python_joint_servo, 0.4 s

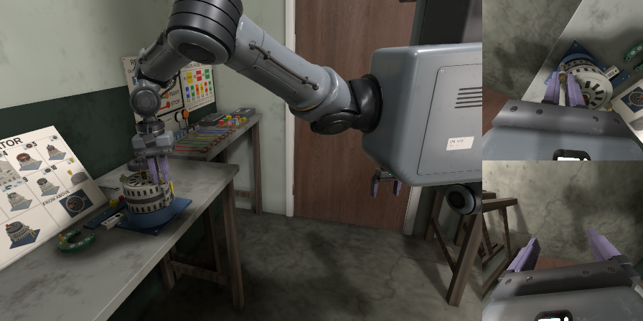R joints 8 -1 -6 91 2 -99 4, 480 -203 645, 0 0 -100, 0 100 0, 94. L joints 45 137 -64 108 -72 27 74, 116 674 986, 0 0 -100, -1 100 0, 16. Torso joints 317. Base. Camera -547 474 1288, 92 -3 -38, -6 -100 -7
right.servo_j([0.146, -0.010, -0.108, 1.580, 0.035, -1.726, 0.073])
right.gripper.move(0.094)
left.servo_j([0.785, 2.389, -1.118, 1.889, -1.251, 0.471, 1.288])
left.gripper.move(0.016)
torso.move(0.317)
base.move(0.000, 0.000, 0.000)

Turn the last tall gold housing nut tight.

left.servo_j([0.802, 2.383, -1.118, 1.887, -1.269, 0.463, 2.142])
